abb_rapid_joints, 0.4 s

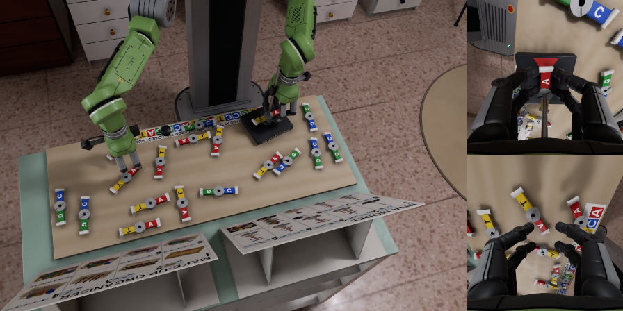R joints 32 12 31 49 144 114 -76, 492 -440 78, -1 5 -100, -99 -12 0, 33, tips 19 -25 146, 18 24 147, -18 24 147, -18 -24 147. L joints -25 -13 39 70 147 113 3, 427 16 63, 2 -8 -100, 97 25 0, 18, tips 18 18 146, 18 -16 146, -18 -17 146, -18 17 146. Torso joints 835. Base. Camera 1078 -366 1063, -46 19 -87, 27 96 6
T_ROB_R: MoveAbsJ [31.5,12.2,30.9,48.6,144.3,114.1,-75.8], vmax, fine, tool0;
T_ROB_R: g_MoveTo 32.8;
T_ROB_R: Set_thumb [18.8,-24.6,146.3];
T_ROB_R: Set_index [18.4,24.2,146.6];
T_ROB_R: Set_middle [-18.4,24.2,146.8];
T_ROB_R: Set_ring [-18.4,-24.2,146.8];
T_ROB_L: MoveAbsJ [-25.2,-13.0,38.9,69.5,146.9,112.7,3.2], vmax, fine, tool0;
T_ROB_L: g_MoveTo 18.1;
T_ROB_L: Set_thumb [18.2,17.6,145.6];
T_ROB_L: Set_index [18.4,-16.5,145.8];
T_ROB_L: Set_middle [-18.4,-16.7,146.0];
T_ROB_L: Set_ring [-18.4,17.4,145.9];
Set_torso [834.8];
Set_base [0.0,0.0,0.0];

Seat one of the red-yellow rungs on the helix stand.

T_ROB_R: g_MoveTo 32.6;
T_ROB_R: Set_thumb [18.8,-24.0,145.5];
T_ROB_R: Set_index [18.4,24.8,147.3];
T_ROB_R: Set_middle [-18.4,24.2,146.9];
T_ROB_R: Set_ring [-18.4,-24.1,146.8];
T_ROB_L: MoveAbsJ [-25.2,-13.0,38.5,69.5,147.1,111.9,3.6], vmax, fine, tool0;
T_ROB_L: g_MoveTo 21.8;
T_ROB_L: Set_thumb [18.0,20.3,146.0];
T_ROB_L: Set_index [18.4,-18.6,146.4];
T_ROB_L: Set_middle [-18.4,-18.9,146.7];
T_ROB_L: Set_ring [-18.4,20.4,146.5];
Set_base [0.0,0.1,0.0];
